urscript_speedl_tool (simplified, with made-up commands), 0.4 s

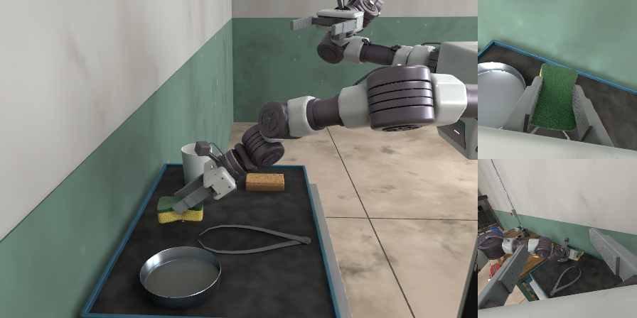R 180 87 1019, -67 7 -74, -74 -4 67, 104. L -138 432 781, -82 57 -6, -7 0 100, 47. Camera 541, 0 39 92, 100 1 0

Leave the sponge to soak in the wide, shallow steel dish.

right: speedl(in_tool([0.000, -0.001, 0.001, 0.00, 0.00, 0.00]), a=5)
right: rq_move(0)
left: speedl(in_tool([-0.040, -0.209, 0.015, 0.08, 0.00, -0.07]), a=5)
left: rq_move(143)
